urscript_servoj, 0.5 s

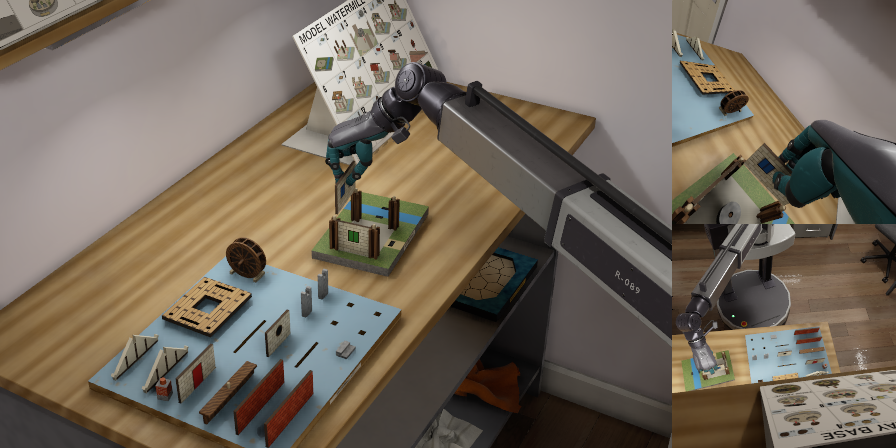R joints 44 97 254 30 -67 -50, 705 -487 990, 9 -1 -100, 100 3 9, 0, tips 15 42 121, 23 59 122, 6 55 123, -8 29 64, -17 31 56. Torso joints 592. Base. Camera 336 1049 1954, 20 -80 -56, -97 -24 -2
servoj([0.7597, 1.6911, 0.254, 0.5282, -1.1751, -0.8691])
rq_move(254)
set_thumb([0.015, 0.042, 0.121])
set_index([0.023, 0.059, 0.122])
set_middle([0.006, 0.055, 0.123])
set_ring([-0.008, 0.029, 0.064])
set_little([-0.017, 0.031, 0.056])
set_torso([0.592])
set_base([0.000, 0.000, 0.0000])

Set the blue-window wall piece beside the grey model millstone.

servoj([0.7569, 1.6813, 0.253, 0.5181, -1.1560, -0.8381])
rq_move(255)
set_thumb([0.014, 0.054, 0.116])
set_index([0.022, 0.054, 0.121])
set_middle([0.005, 0.046, 0.118])
set_ring([-0.008, 0.029, 0.063])
set_little([-0.016, 0.031, 0.057])
